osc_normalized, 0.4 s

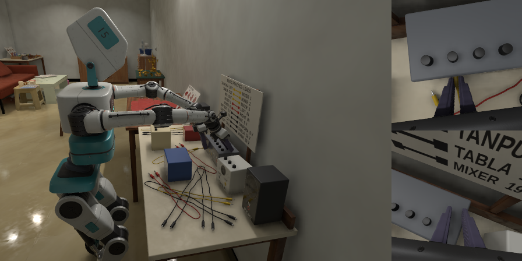R 754 -69 117, 58 16 -80, 26 -96 0, 23. L 666 114 49, 27 0 -96, 0 -100 0, 10. Base. Camera 249 -1214 696, 24 90 -36, 97 -24 4

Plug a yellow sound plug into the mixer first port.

[0.010, 0.002, 0.000, 0.000, 0.000, 0.000, 0.63, -0.056, 0.001, -0.001, 0.004, 0.021, 0.000, 1.00, 0.000, 0.000, 0.000]
